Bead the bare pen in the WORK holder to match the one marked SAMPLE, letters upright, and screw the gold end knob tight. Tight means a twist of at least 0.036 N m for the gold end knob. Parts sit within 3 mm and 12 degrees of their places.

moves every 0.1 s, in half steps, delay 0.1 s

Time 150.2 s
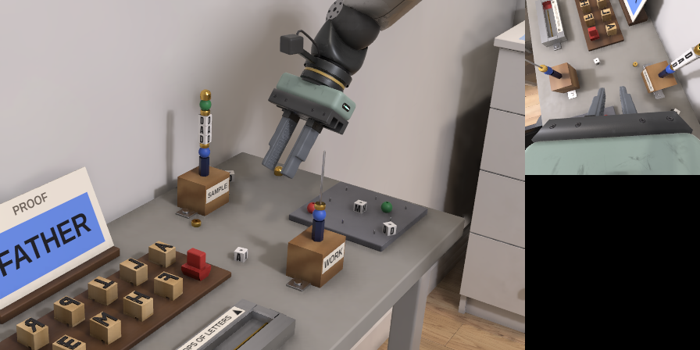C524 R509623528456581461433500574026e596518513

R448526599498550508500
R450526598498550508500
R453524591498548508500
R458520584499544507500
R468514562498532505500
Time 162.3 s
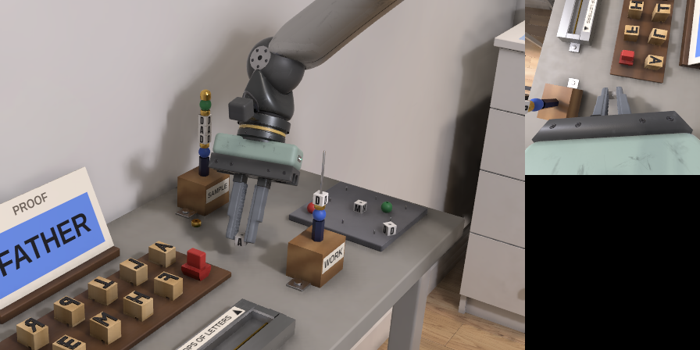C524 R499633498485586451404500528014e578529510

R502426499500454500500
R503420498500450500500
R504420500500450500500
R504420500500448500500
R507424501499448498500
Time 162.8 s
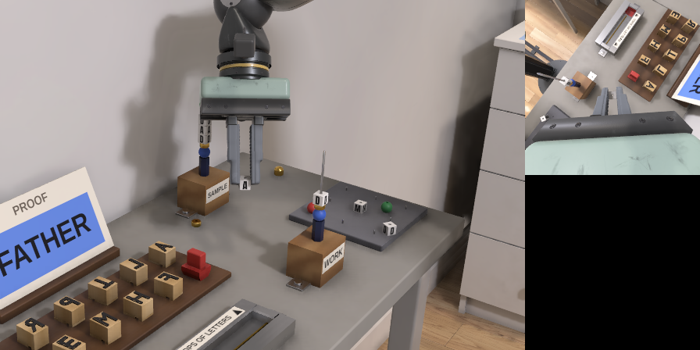C524 R500612498508586450401500484014e577528508

R515434498499450498500
R526444497500450500500
R542460492500448500500
R556474489499448498500
R567488488499450498500
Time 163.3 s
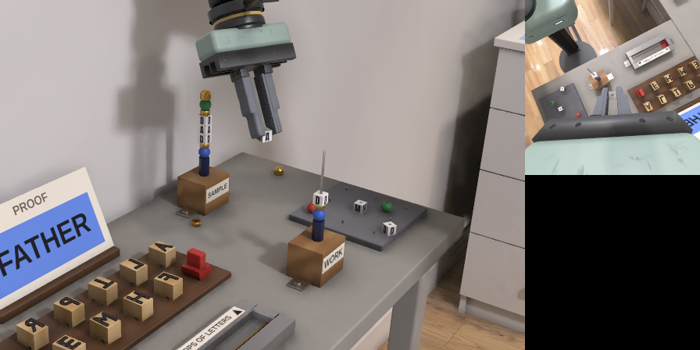C524 R508597497531586459420500439014e576527505

R569496488500456500500e533470493
R555500492500466500500e529474495
R536500495500476500500
R516500496
R506500499
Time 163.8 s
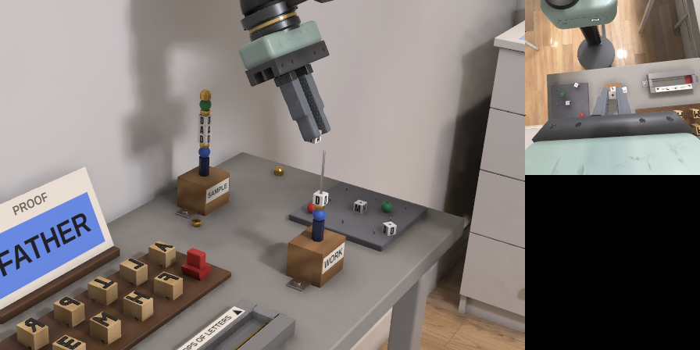C524 R522596495542586471444500417014e583520502

R500500500499500498500
hold
hold
R509502495
R517506490
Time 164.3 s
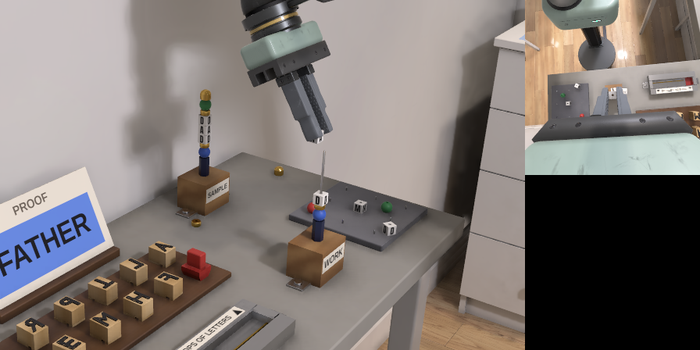C524 R522596494543586471445500417014e583520502

R515508489
R506512494
R503514498
R502516499
R500528500
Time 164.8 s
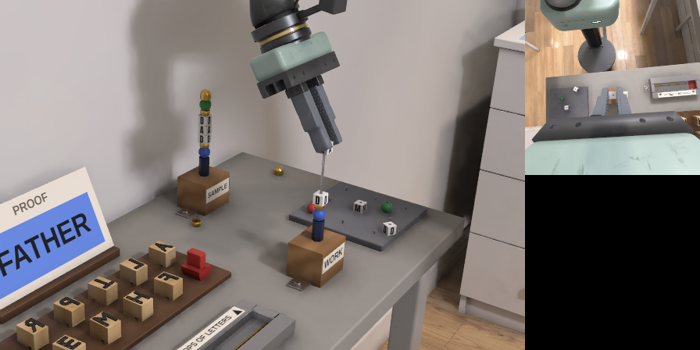C524 R525599493543586471445500417014e585519501

R500540500
R500546500
R500544500
R500536500
R500524500
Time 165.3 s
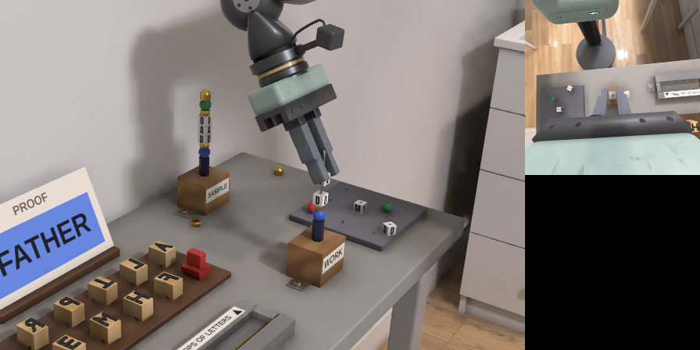C524 R525610493543585471445500417014e582521503

R500512500
R500502500500500500512
hold
hold
hold
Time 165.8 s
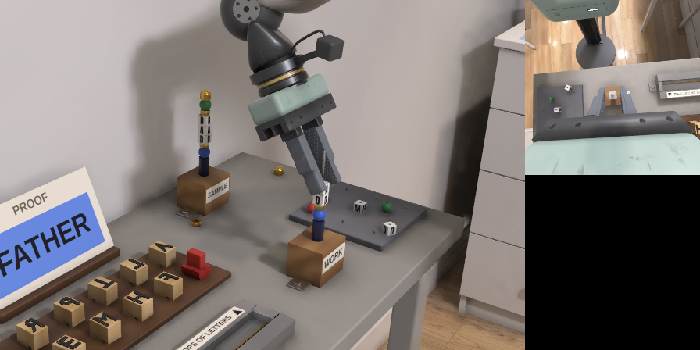C524 R525612493543586471445500417026e581522504

hold
hold
hold
R485494511
R474488526501496502500
R482498554502480503500
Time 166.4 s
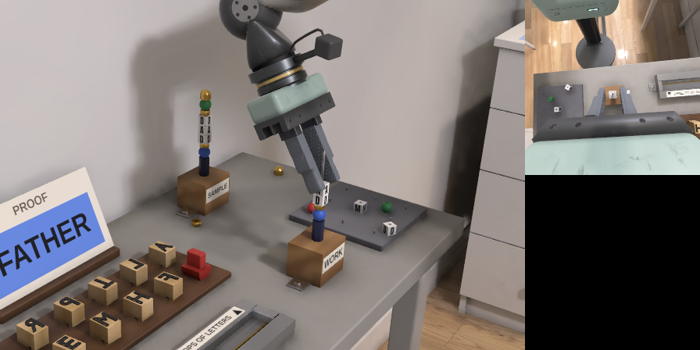C524 R524611494543586471445500417026e580523504

R500512576503462505500
R513526584502452508500
R527530579503448510500
R544534565503446510500
R555534545501446511500e542474509
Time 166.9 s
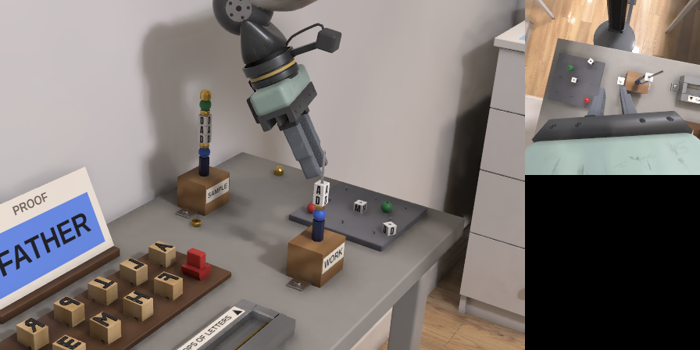C524 R524615513545589488476499403026e580526508

R567536524501448511500e552464503
R578538511501448511500
R579536501499450510500
R572534498498454508500
R556526498499466507500
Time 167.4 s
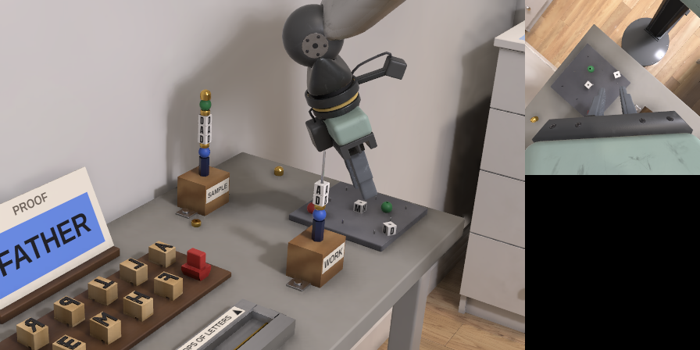C524 R543626519536593509526499404026e593516508

R537516497500478504500
R518508499
R504502500500498500500
hold
hold
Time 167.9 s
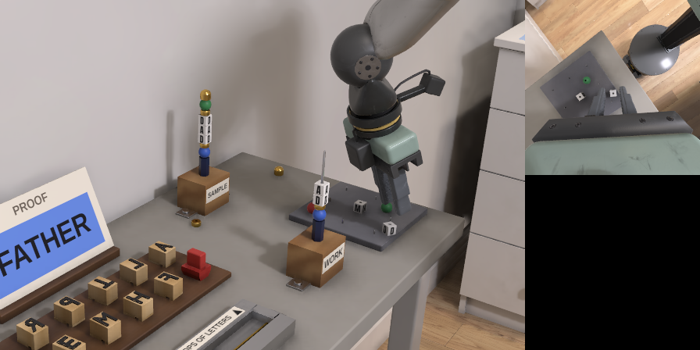C524 R552630519531594515544500410026e599512505

R498512501
R497524499
R499530498
R499528498
R500526500
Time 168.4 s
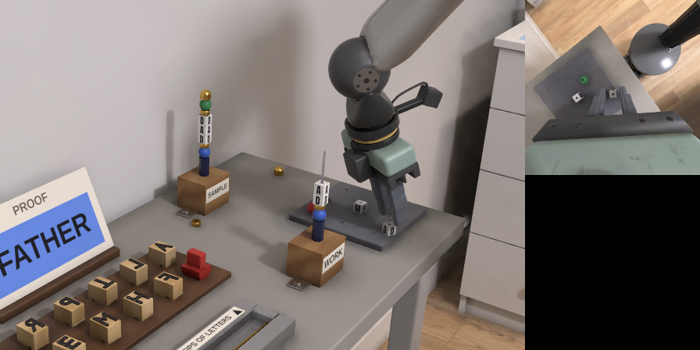C524 R552635519531594515544500410026e597514507

R500522500
R500512500
hold
hold
R500500500500500500497
hold
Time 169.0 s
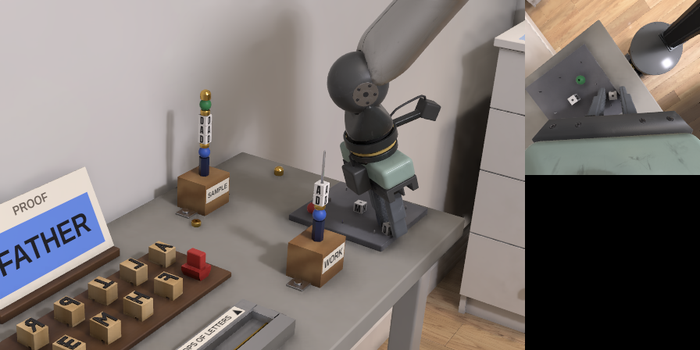C524 R552639519531594515544500410026e594516508

R500500500500500500497
hold
R500500500500500500497
hold
R500500500500500500497
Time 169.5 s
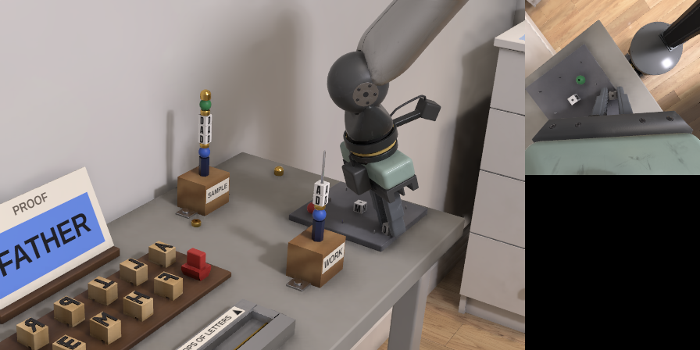C524 R552639519531594515544500410017e594516508

hold
R500500500500500500497
hold
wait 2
R500484500500498500500
R500468500
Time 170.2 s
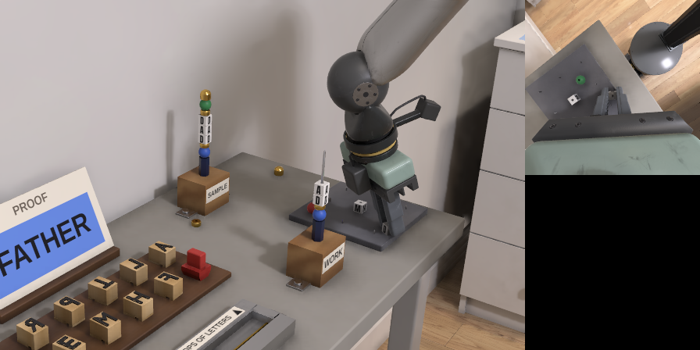C524 R552638519531594515544500410014e594516508

R500456500500494500500
R498448501500490500500
R498430501500484500500
R495414496500480500500
R482410485500476500500
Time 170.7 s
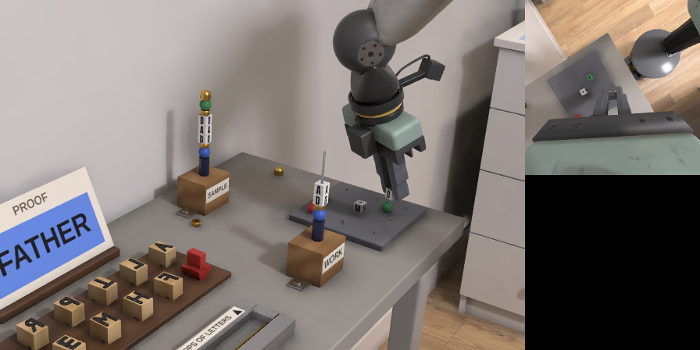C524 R552623519529594519553500415014e602510502

R465416471499474498500
R449430455499474498500
R439444445500476500500
R433454439500478500500e476508498
R432460437500476500500
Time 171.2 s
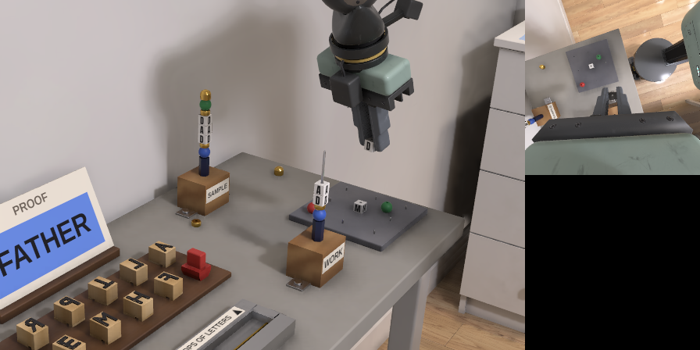C524 R539602508524594525571500430014e606505493

R437468442500478500500
R442476446500480500500
R454490459500486500500
R470502471500490500500
R485504486
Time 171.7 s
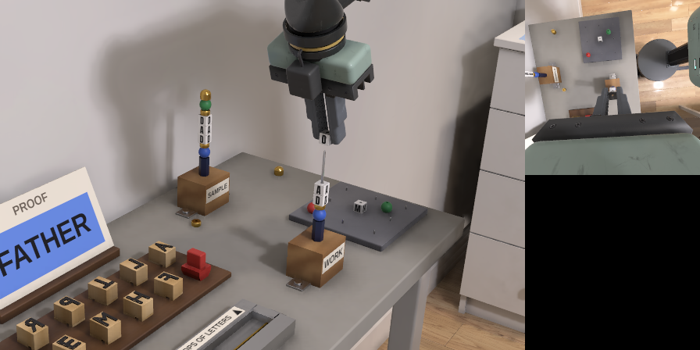C524 R524596494520594529583500444014e597509493

hold
hold
hold
R505502509
R512506516
R510512513
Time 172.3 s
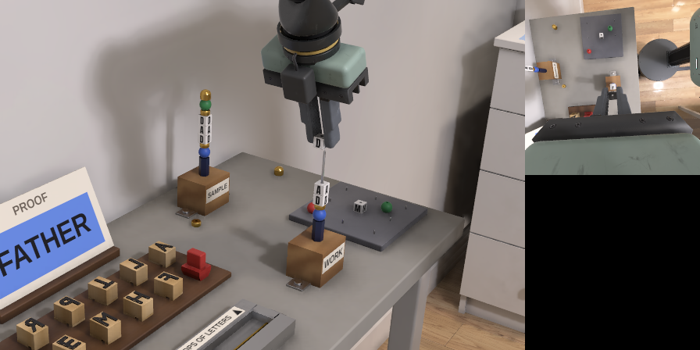C524 R523597493519594529583500445014e595510493

R503514505
R500518500
R500522500
R500534500
R500542500
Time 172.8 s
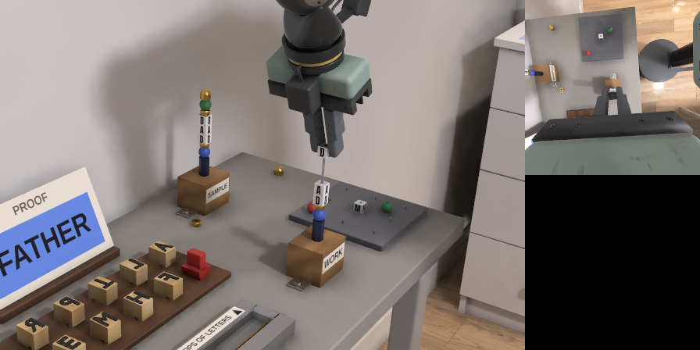C524 R525601495519594529583500445014e595510494

R500536500
R500526500
R500512500
R500504500498500501512
hold
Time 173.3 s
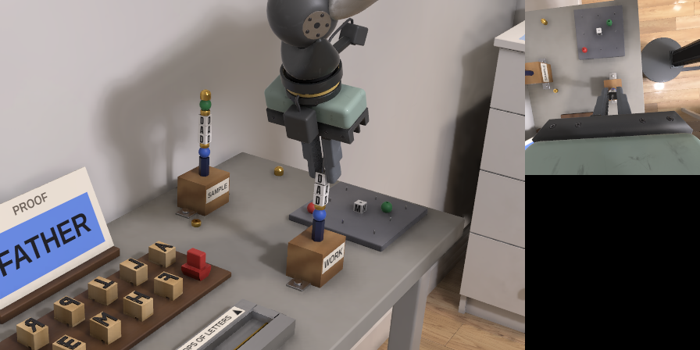C524 R525609495519594529583500445014e592512495

R500500500500500500500
hold
hold
hold
R489494485
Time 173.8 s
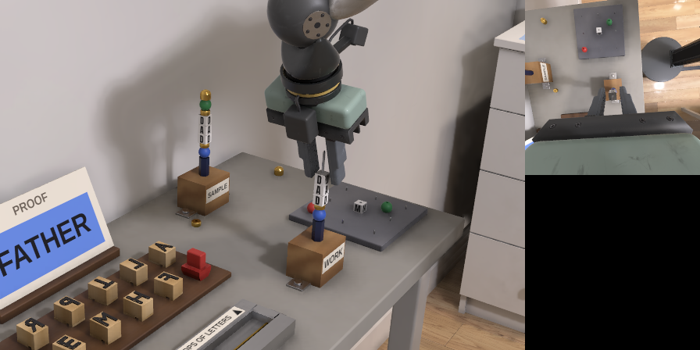C524 R525609495519594528583500445026e592512495

R477492472500498500500
R452502477503488498500
R432514497506478499500e444540511
R424530527508468498500
R425542554508460498500
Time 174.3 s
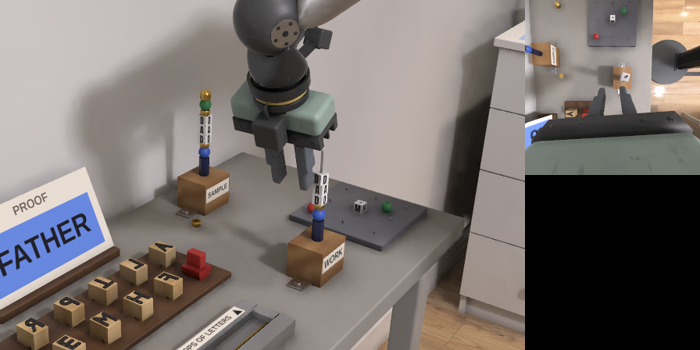C524 R512611492516593533589500455026e584517496

R426548565511458499500
R428548568511456499500
R430548572511456499500
R434548574511458499500
R443546574510460501500
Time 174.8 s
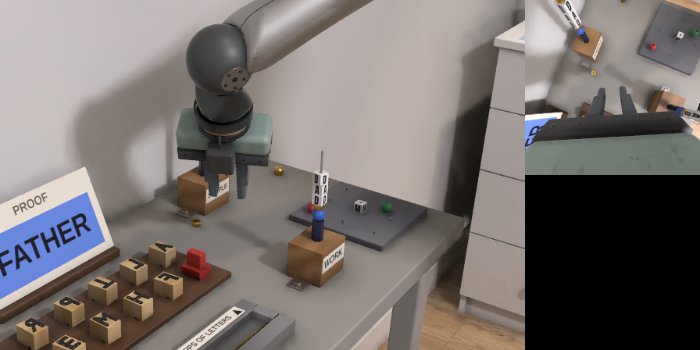C524 R493624510503589546600500493026e571530501

R454540572508462502500e491530533
R468528557508472502500e495522528
R480520537505482502500
R492508518503490501500
hold
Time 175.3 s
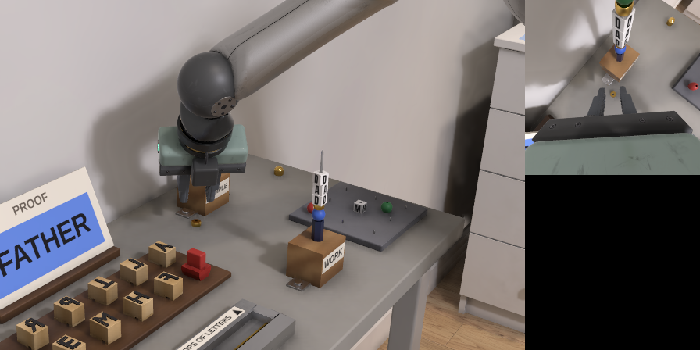C524 R483632524491586550598499519026e567538508

R500500500
hold
R500502500
R500510500
R499522498
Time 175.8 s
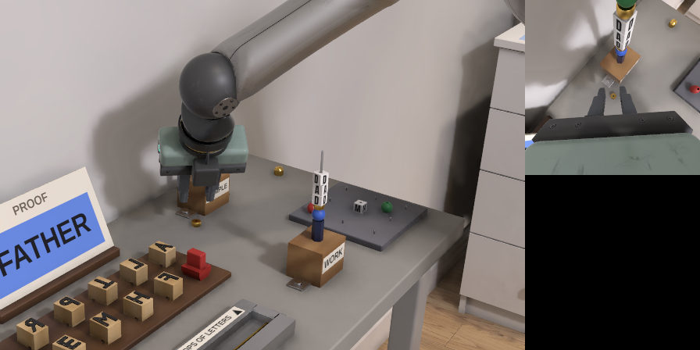C524 R483632525490586550598500520026e567538508

R499530498
R501530497
R502526499
R500520500
R500512500
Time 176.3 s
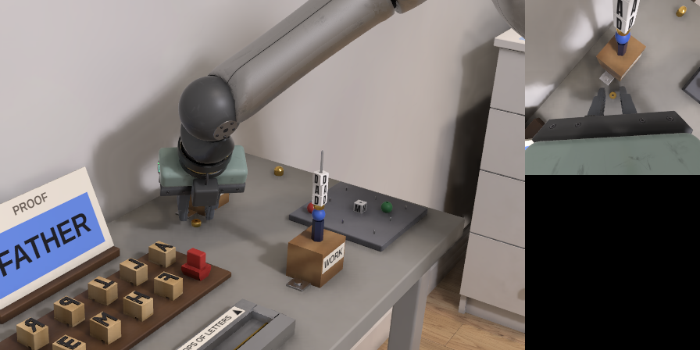C524 R483640524490586550598500520026e565542508

R500504500
hold
R500500500500500500497
hold
R500500500500500500497
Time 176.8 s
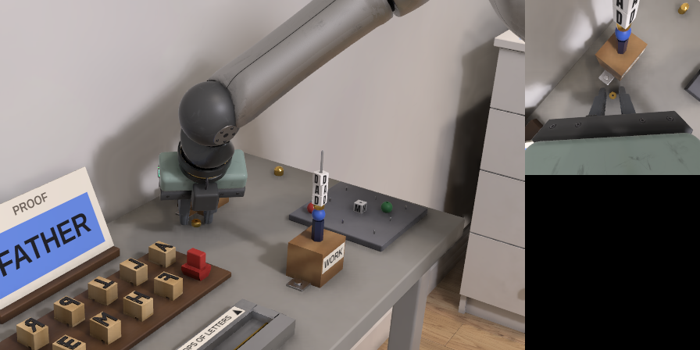C524 R483641524490586550598500520023e564542508

hold
R500500500500500500497
hold
R500500500500500500497
hold
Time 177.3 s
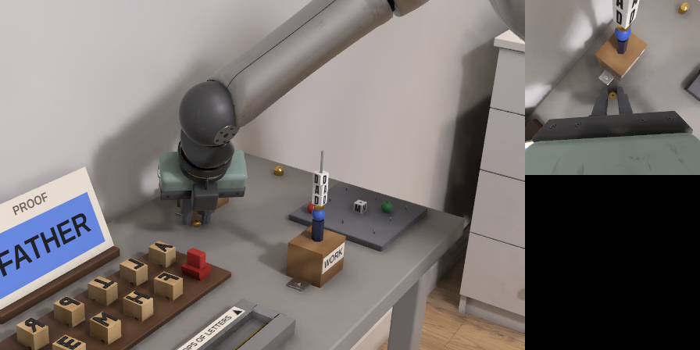C524 R483641524490586551598500520014e564542508

R500500500500500500497
hold
R500500500500500500497
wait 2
R502486499
R505472497
R514464492
R523458484
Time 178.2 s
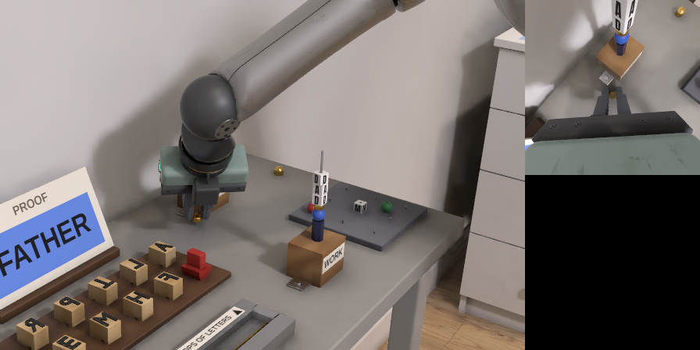C524 R484638524490586550598500520013e566540508

R537446477
R545434470
R552428466e554440486
R554426465e557442484
R554426465
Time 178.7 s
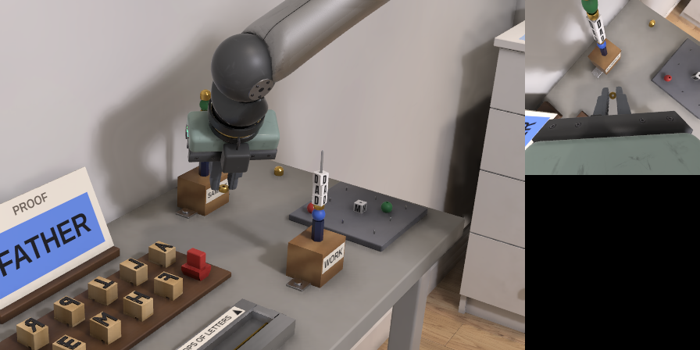C524 R494622517490586551598500520013e577526504

R553424463
R554424462
R555426464
R555430459
R556440452
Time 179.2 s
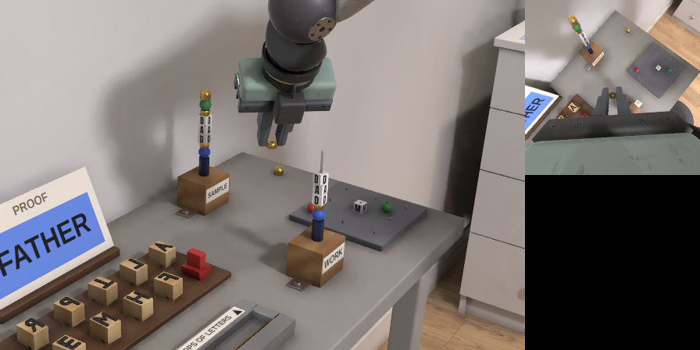C524 R509601507489586551598500520013e594511496

R552474445
R544508443500500500500
R534516455
R527508471
R515504487
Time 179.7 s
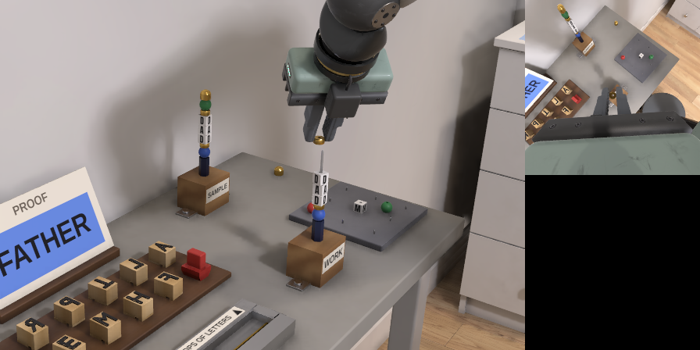C524 R522596494489585551598500520013e606504486

hold
hold
hold
R497502511
R492504518
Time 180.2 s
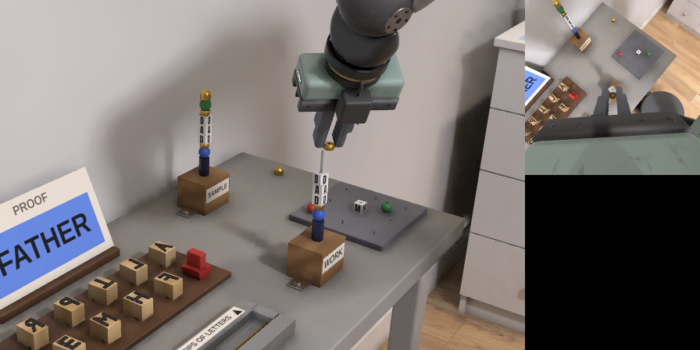C524 R524596492489586551598500520013e607503484

R492506518
R495510512
R498512505
R500516500
R499522498
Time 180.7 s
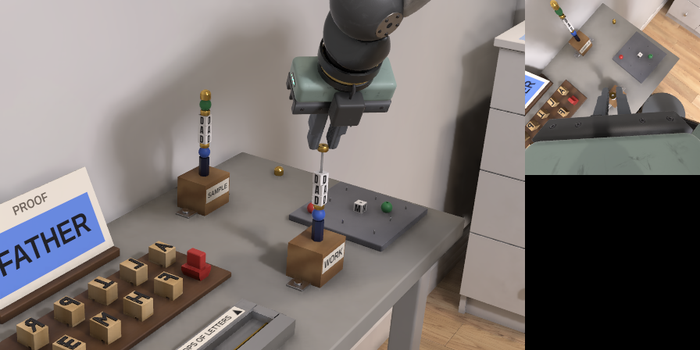C524 R523599496490586551598500520013e605504486

R500528500e486510515
R503528501
R503522501
hold
R500502500500500500513
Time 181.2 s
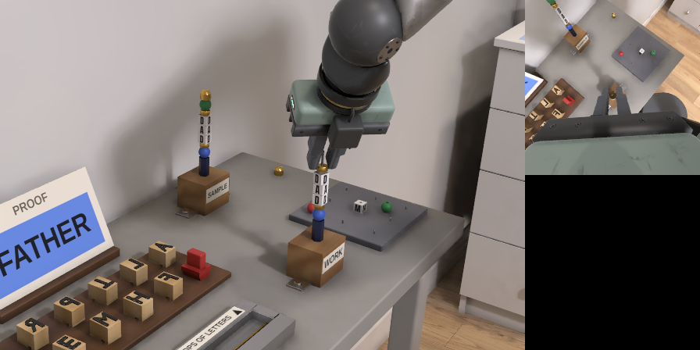C524 R523605495490586551598500520013e602506489

R500500500
hold
hold
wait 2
R503490485500500500503
R507474471
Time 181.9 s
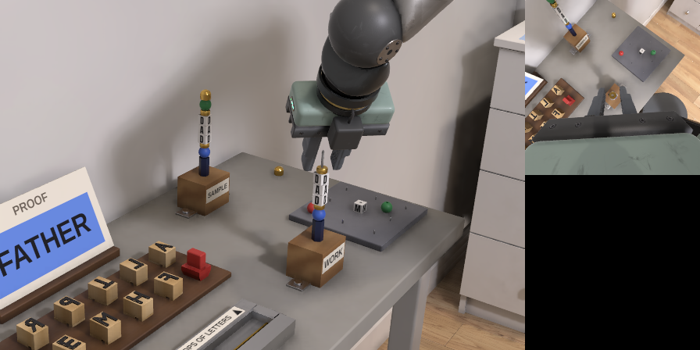C524 R523605495490586551598500520027e602506489

R507448464
R510432473
R524454509
R539490552
R542526575
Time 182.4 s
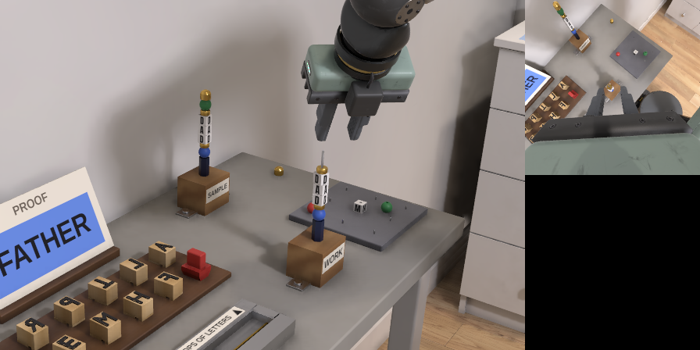C524 R527593492489586551598500520029e610502482

R543546577
R542554578
R544554578
R544554578
R543554577
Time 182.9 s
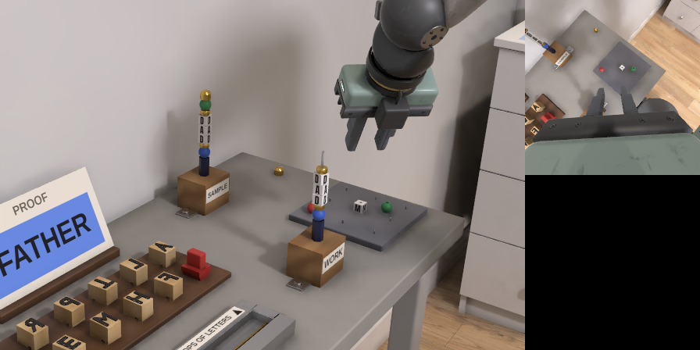C524 R539606514490586551598500520029e617501482

R541554576
R541554576
R539558568e486512549
R531562554
R517554530
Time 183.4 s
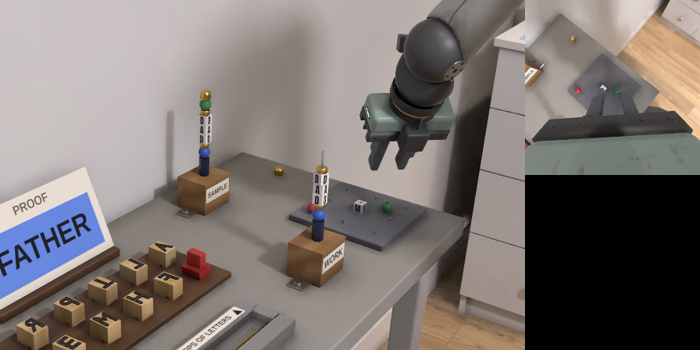C524 R550622534490586550598500520029e615503492

R505540509
R500520500
R500506500
hold
hold
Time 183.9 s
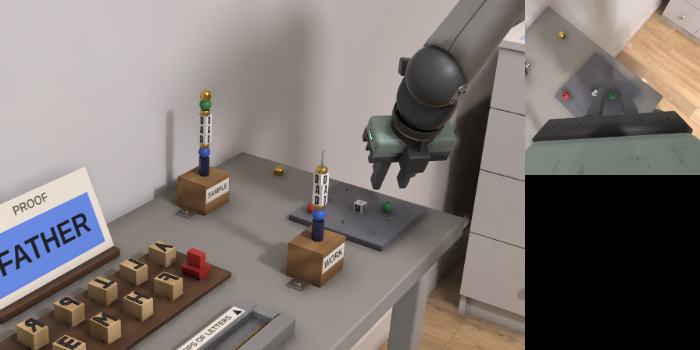C524 R552629536490586551598500520029e610506499

R499512498
R499524498
R499528498
R500528500
R500526500
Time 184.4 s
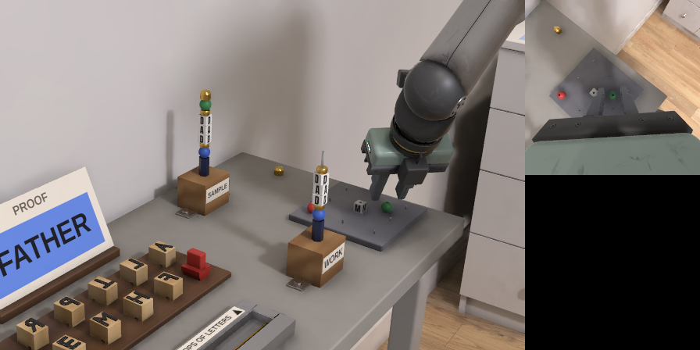C524 R551634536490586551598500520029e607508502

R500522500
R500512500
hold
hold
R500500500500500500497
hold
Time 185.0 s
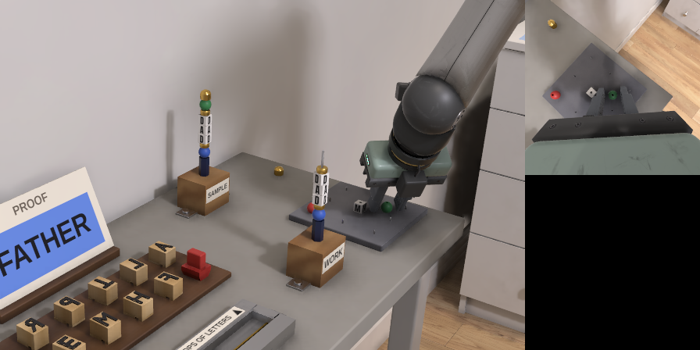C524 R551638536490586551598500520029e604510505

hold
R500500500500500500497
hold
R500500500500500500497
hold
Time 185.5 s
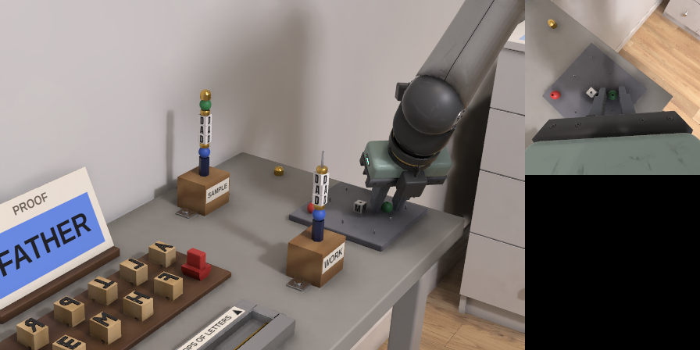C524 R551638536490586551598500520023e604510505

R500498500500500500497
hold
R500500500500500500497
hold
R500500500500500500497
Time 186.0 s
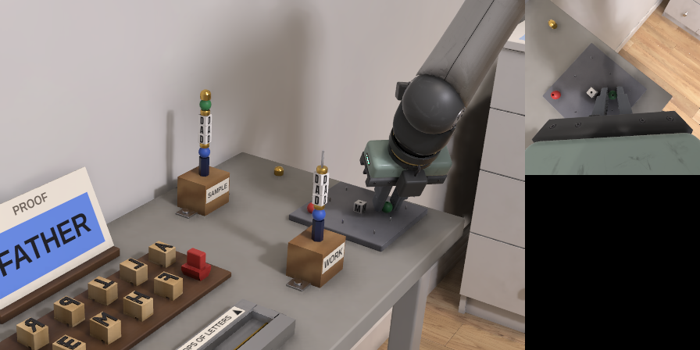C524 R551638536490586551598500520016e604510505

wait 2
R500488500
R499472498
R494456490
R486444480
R478436464
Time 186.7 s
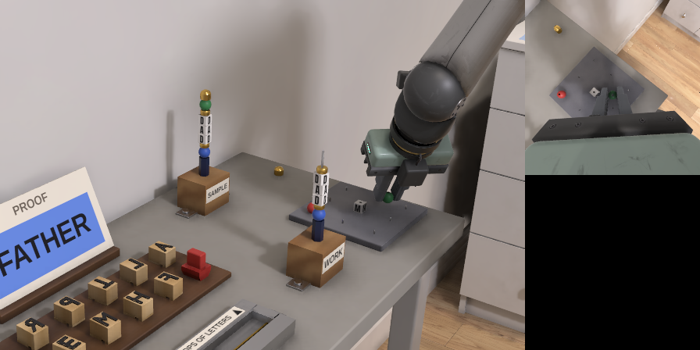C524 R551632535490586551598500520016e607507501

R470432451
R464430445
R464432445
R464432445
R466430444
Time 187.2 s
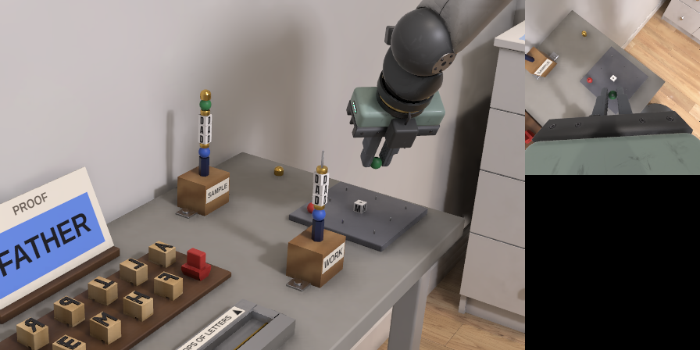C524 R543614522490586551598500520016e615502487

R466432444
R463434443
R462442441
R460456438
R460484438e466510521
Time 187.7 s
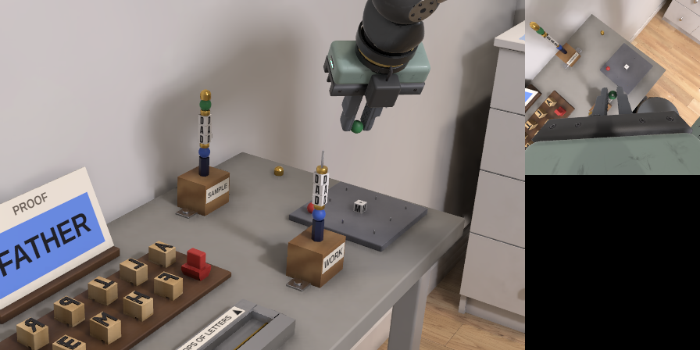C524 R533595506490586551598500520016e617500480

R463510443
R471518457
R480514470
R492508486
R498504497
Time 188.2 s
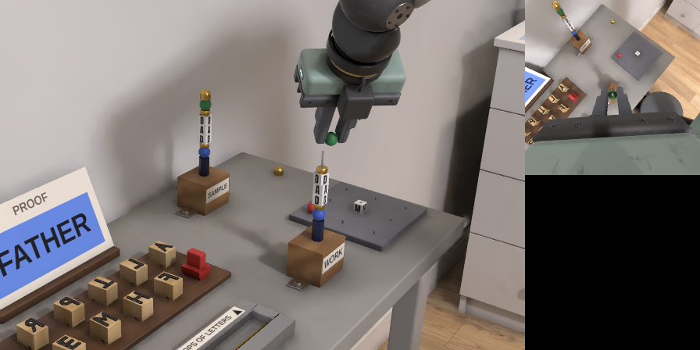C524 R524596492490586551598500520016e607503485

hold
hold
R497502511
R495504519
R494506517
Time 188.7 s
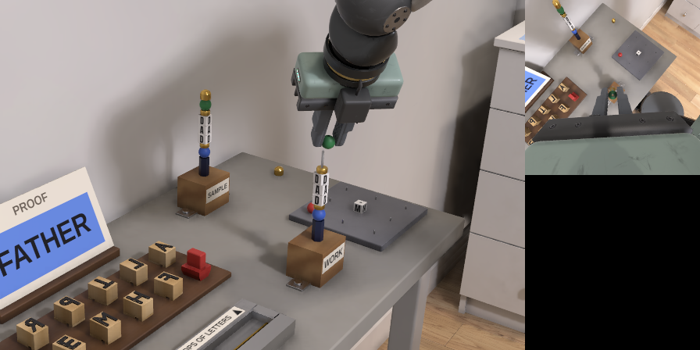C524 R524596493490586551598500520016e607503485

R495508512
R497512506
R499516503
R500518500
R500518500
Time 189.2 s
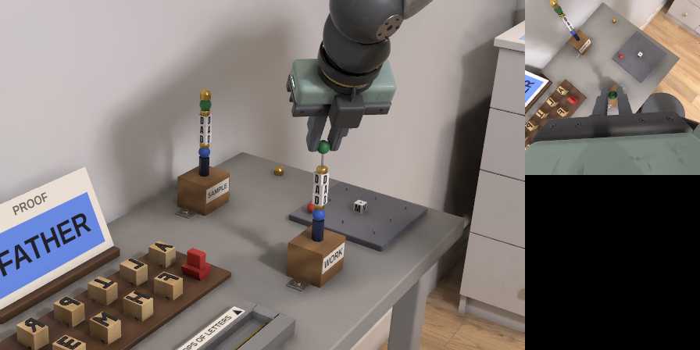C524 R523600495490586551598500520016e605504487

R502518499
R502518499
hold
R500504500500500500513
R500500500
